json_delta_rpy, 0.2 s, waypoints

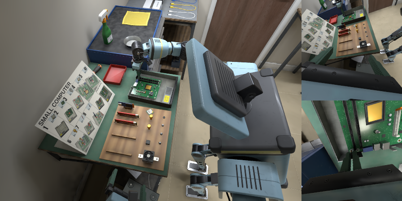R 617 -398 49, 1 0 -100, 7 100 0, 8. L 472 316 247, 14 -80 -58, -87 18 -46, 110. Base. Camera 374 424 911, 11 -57 -81, -98 -20 0

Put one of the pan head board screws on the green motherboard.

{"right": {"position": {"x": 1.0, "y": 0.4, "z": -3.5}, "grip": 0.00}, "left": {"position": {"x": 0.0, "y": 0.0, "z": 0.1}}, "base": {"forward": -0.1, "left": -0.1, "turn_left": 0.0}}
